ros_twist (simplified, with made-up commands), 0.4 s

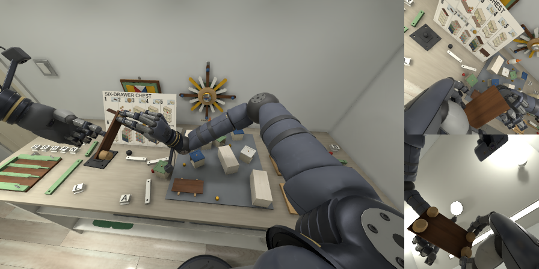R 505 26 350, 45 79 42, -61 -7 79, 49, tips 15 14 124, 24 78 125, 6 79 125, -10 43 56, -22 42 51. L 490 88 342, -44 -80 -41, -64 -5 77, 53, tips 15 0 125, 15 -93 125, 6 -44 74, -10 -40 66, -21 -39 60. Base. Head -26 42. Camera 126 -36 580, 67 -32 -66, -43 -90 0

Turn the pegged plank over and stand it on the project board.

right_twist: {linear: {x: 0.000, y: 0.000, z: 0.000}, angular: {x: 0.00, y: 0.00, z: 0.00}}
right_gripper: {position: 0.034}
right_thumb: {thumb_x: 0.000, thumb_y: 0.000, thumb_z: 0.000}
right_index: {index_x: 0.000, index_y: 0.000, index_z: 0.000}
right_middle: {middle_x: 0.000, middle_y: 0.000, middle_z: 0.000}
right_ring: {ring_x: 0.000, ring_y: 0.000, ring_z: 0.000}
right_little: {little_x: 0.000, little_y: 0.000, little_z: 0.000}
left_twist: {linear: {x: -0.013, y: -0.025, z: -0.013}, angular: {x: 0.00, y: 0.00, z: 0.00}}
left_gripper: {position: 0.052}
left_thumb: {thumb_x: 0.000, thumb_y: -0.003, thumb_z: 0.000}
left_index: {index_x: 0.000, index_y: 0.005, index_z: 0.000}
left_middle: {middle_x: 0.000, middle_y: 0.000, middle_z: 0.000}
left_ring: {ring_x: 0.000, ring_y: 0.000, ring_z: 0.000}
left_little: {little_x: 0.000, little_y: 0.000, little_z: 0.000}
cmd_vel: {linear: {x: 0.000, y: 0.000}, angular: {z: 0.000}}
head: {pan: 0.00, tilt: 0.00}
